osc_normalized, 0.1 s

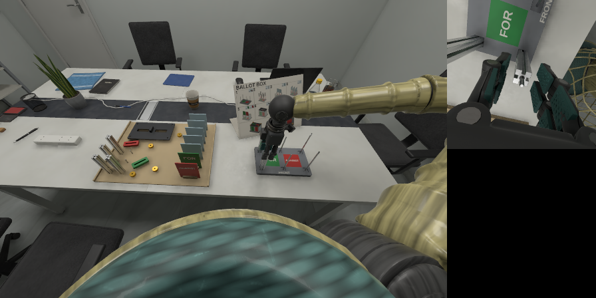R 496 -318 151, 0 0 -100, -96 30 0, 42. Base. Head -15 51. Camera 124 -21 709, 61 -16 -78, -26 -97 0

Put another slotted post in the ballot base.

[0.005, 0.013, 0.106, 0.000, 0.000, 0.000, 0.24, 0.000, 0.000, 0.000, 0.000, 0.000]
